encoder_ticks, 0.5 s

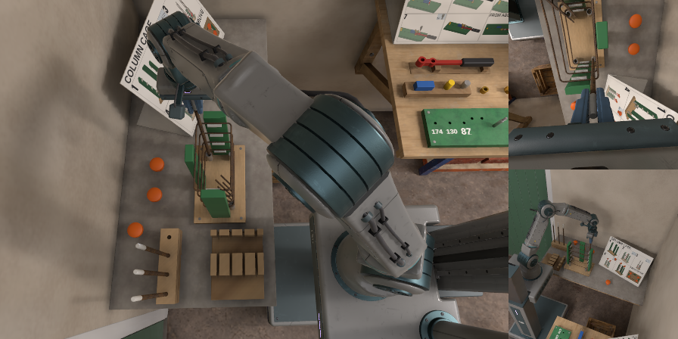R joints 17 28 -33 98 17 59 35, 440 -339 349, 0 0 -100, 100 -1 0, 10. Torso joints 606. Base. Camera 330 33 1028, -2 -31 -95, -100 3 2
2243,2364,1674,3158,2242,2725,2448,10,606,0,0,2048

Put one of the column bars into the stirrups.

2246,2374,1678,3157,2247,2717,2446,0,606,0,0,2048
